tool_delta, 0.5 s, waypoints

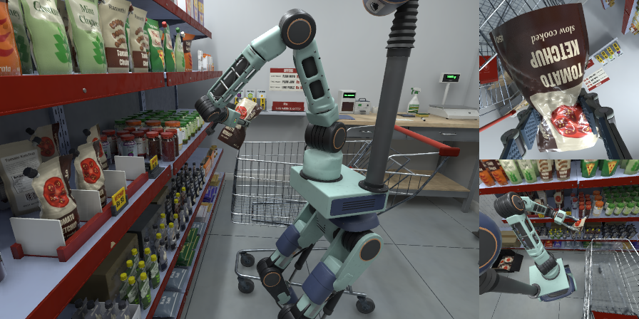R 5 203 1127, 38 29 88, -83 -31 46, 57. Base. Camera 1317, 1 32 95, 100 -2 0

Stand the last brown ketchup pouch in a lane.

R547558383425507462497
